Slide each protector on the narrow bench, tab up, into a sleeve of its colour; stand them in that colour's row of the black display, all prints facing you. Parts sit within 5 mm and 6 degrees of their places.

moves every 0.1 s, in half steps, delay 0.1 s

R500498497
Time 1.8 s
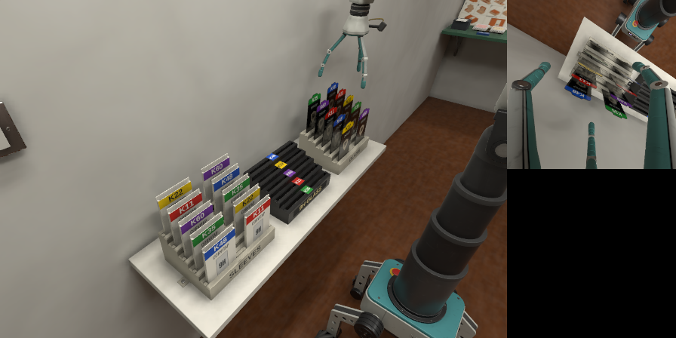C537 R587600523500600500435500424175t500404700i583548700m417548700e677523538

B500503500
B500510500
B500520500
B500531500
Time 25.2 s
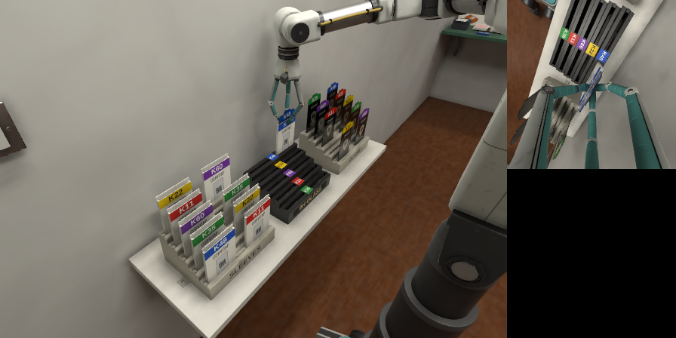C537 R528619473503600499425503566003t500489699i506504698m497504698e615527463

Rt500499500i501500500m499500500
Rt500499500i501501500m499501500
Rt500498499i502501499m498500499
Rt500498500i503501500m497501500
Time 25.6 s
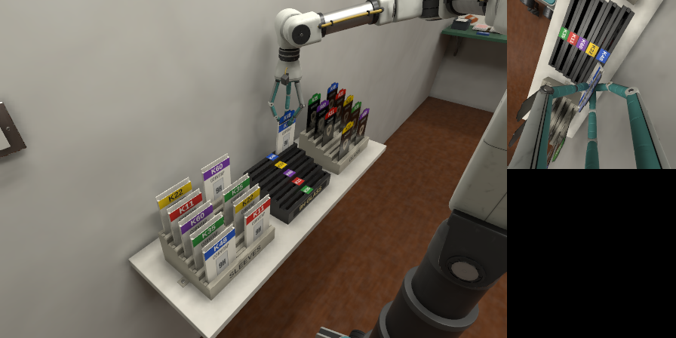C537 R528620473502600499425502566008t500487699i508506698m495506699e615527463

Rt500495500i505502500m491504500
R500498497i505502501m492503501
Rt500499500i504502501
R500496497m498500500
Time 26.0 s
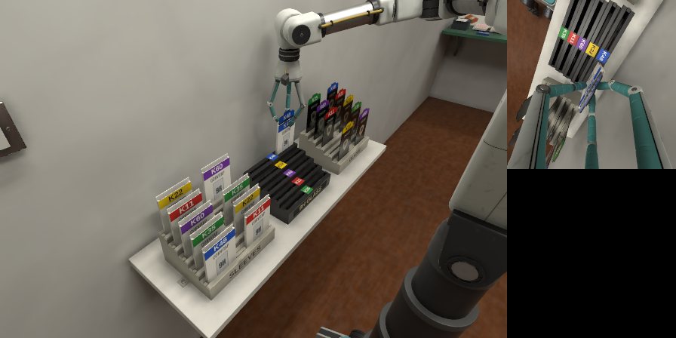C537 R528620473502600499425502566020t500483699i514508699m486509699e615527463

R501478496m499500500
R501456496m499500500
R501420498e510466503
R506394505e513458502
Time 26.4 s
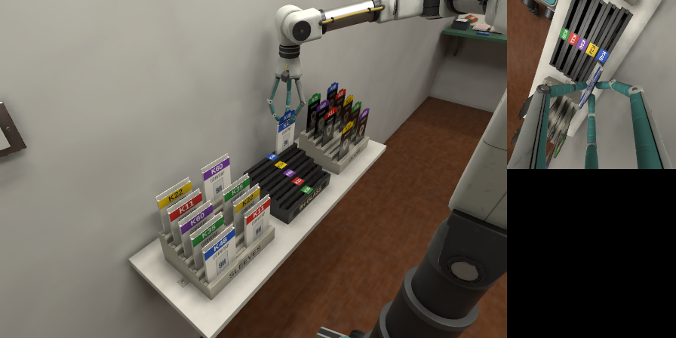C537 R528615473502600499425502566020t500483699i514508699m486509699e616525463

R526390529e529454502
R549404557498498499500
R573436583
R585460599
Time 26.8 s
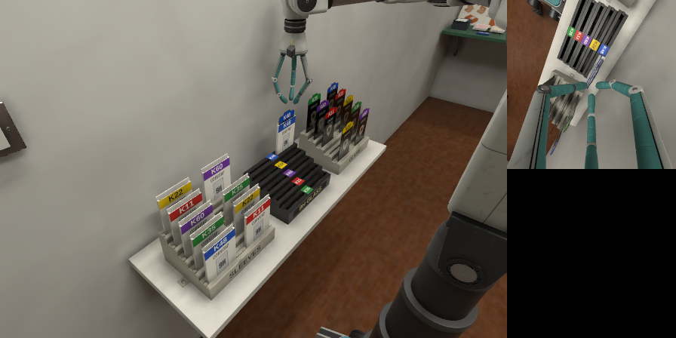C537 R535599483502600499425502566020t500483699i514508699m486509699e622519463

R591480609498498499500
R591492611e545494494
R594500611500498497500
R594504611
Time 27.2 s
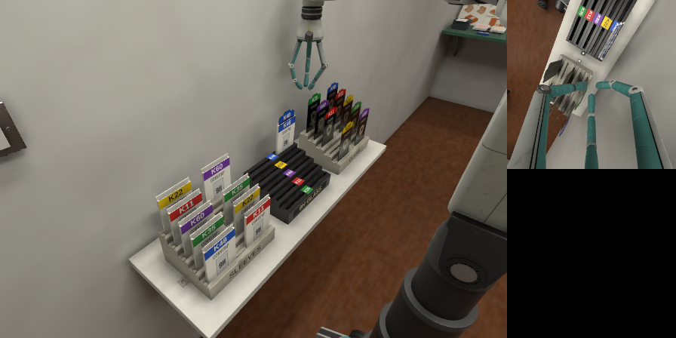C537 R550598501503600498424503565020t500483699i514508699m486509699e630518462

R594508611500498497500
R594510611
R594512611
R591514609
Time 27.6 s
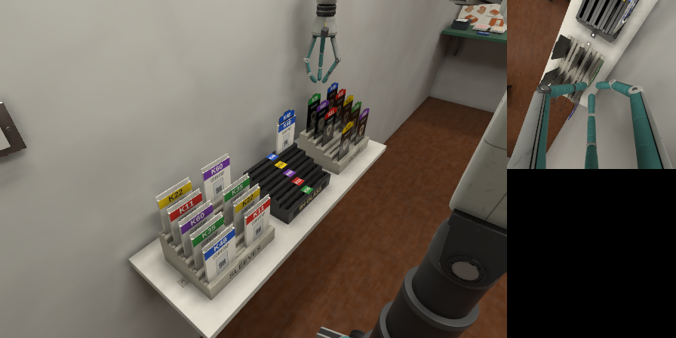C537 R565600520503600497424505564020t500483699i514508699m486509699e633519462

R585518599e483506502
R573522585
R556524562
R536524539
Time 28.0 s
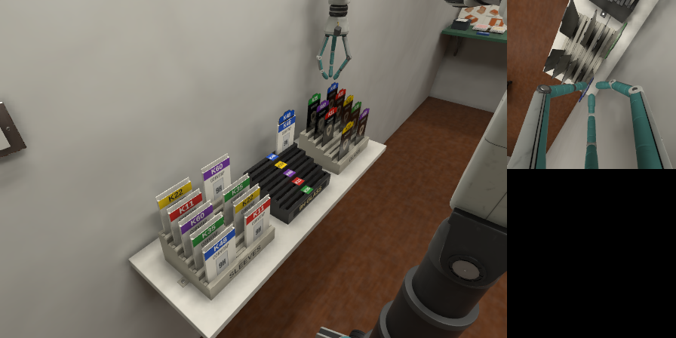C537 R576604533503600497424505564020t500483699i514508699m486509699e630520462

R518516519
hold
R503500500
hold
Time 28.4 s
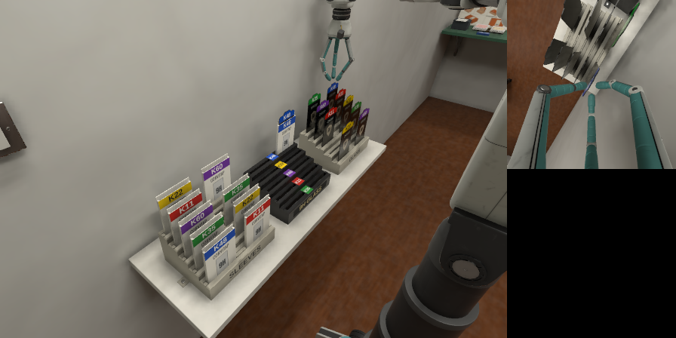C537 R578606536504600497424504564020t500483699i514508699m486509699e629521462

R501498496500500500500
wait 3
R499512494
R499528494
R501538496
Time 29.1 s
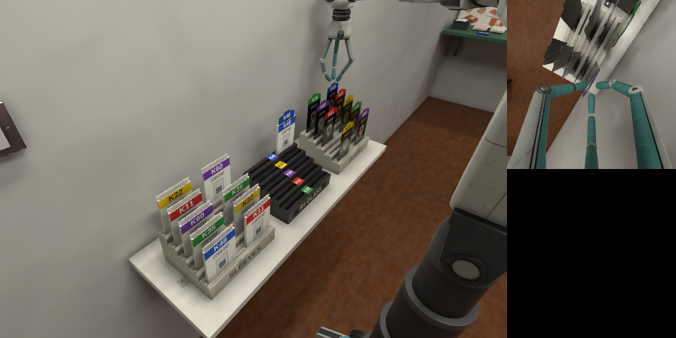C537 R578608535503600497424505564020t500483699i514508699m486509699e629522462

R502536494t500502500i498499500m502499500
R502526494t500504500i496498500m504498500
R502514494t500504500i496498500m504498500
R504504491502500501500t500504500i496497500m504498500
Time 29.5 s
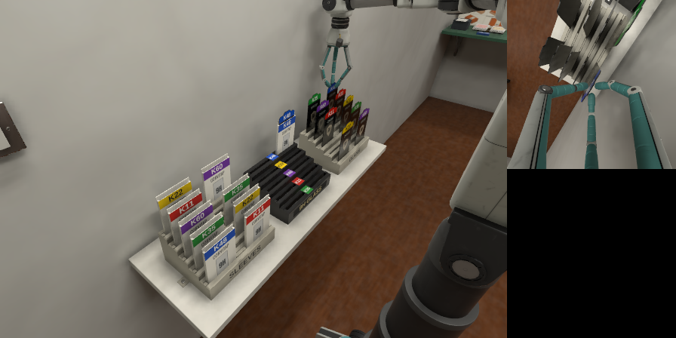C537 R578613535503600497424505564012t500488699i510506699m489507699e628524462

R507500490503500502500t500504500i496497500m504497500
R507496490t500504500i496497500m504497500
R506496492503500502500t500504500i496498500m504497500
Rt500499500i496498500m504498500
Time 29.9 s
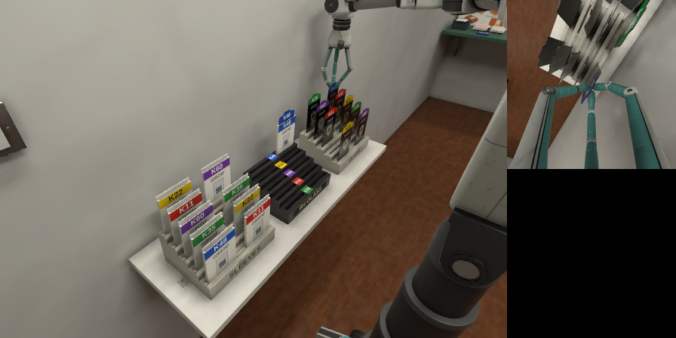C537 R579614535502600499423503564003t500491700i506504700m494504700e631524462

Rt500499500i500500499m505497500
Rt500505498i496497498m504497498
Rt500511497i489494495m510494495
Rt500515494i483490492m516491491
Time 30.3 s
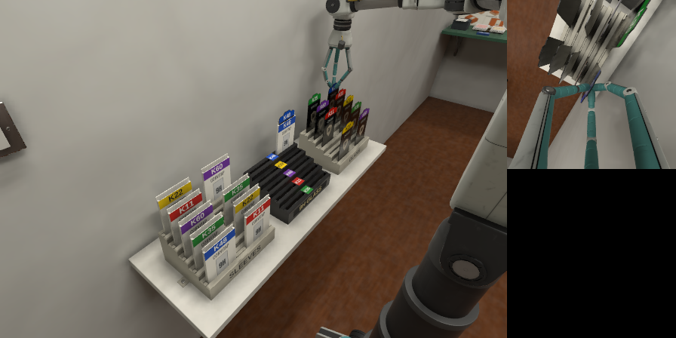C537 R579614535502600499423502564000t500492699i505503699m496503699e632524461

Rt500513495i483490492m516490491
Rt500513495m516490492
hold
hold
R501484496
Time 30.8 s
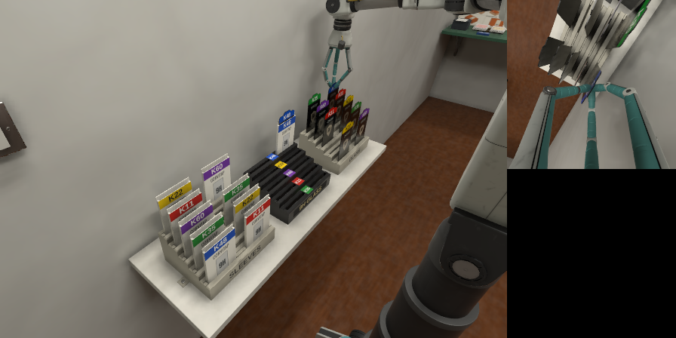C537 R579614534502600499423502564000t500493699i505503699m496503699e632524461

R501470496
R501454496
R499444494
R501432496
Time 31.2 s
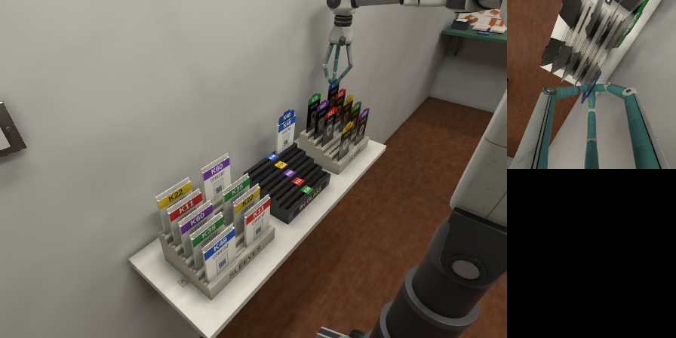C537 R579607534502600499423502564000t500493699i505503699m496503699e633522461

R501418496e498472503
R501396496
R498374493
R495360486
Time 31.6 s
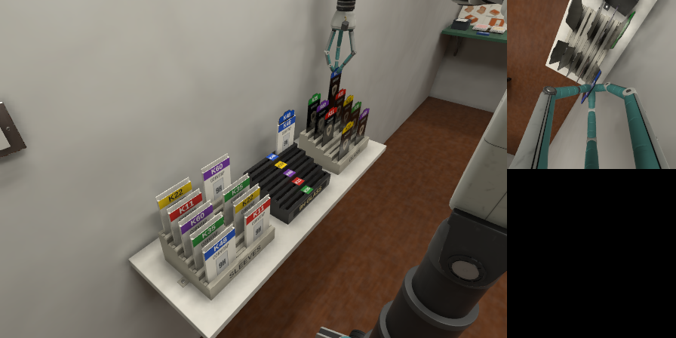C537 R579591534502600499423502564000t500493699i505503699m496503699e634517461

R491354478
R484358465
R475364451501500498500e500460497
R463380430e502464497
